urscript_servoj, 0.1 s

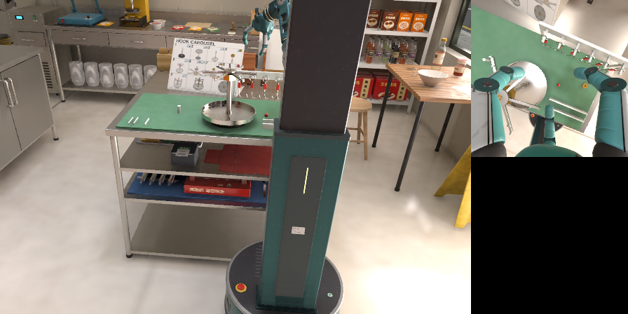R joints -13 25 114 41 -95 123, 537 190 1153, 37 16 -91, -9 -97 -21, 91, tips 0 -55 152, 46 27 152, -47 27 152. Torso joints 835. Base. Camera -1245 184 1558, 87 4 -49, 7 -100 4
servoj([-0.2250, 0.4361, 1.9876, 0.7174, -1.6663, 2.1542])
rq_move(97)
set_thumb([0.000, -0.055, 0.152])
set_index([0.046, 0.027, 0.152])
set_middle([-0.047, 0.027, 0.152])
set_torso([0.835])
set_base([0.000, 0.000, 0.0000])

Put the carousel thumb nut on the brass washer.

rq_move(0)
set_thumb([0.000, -0.084, 0.152])
set_index([0.072, 0.042, 0.153])
set_middle([-0.072, 0.042, 0.153])
set_base([0.000, 0.000, 0.0003])
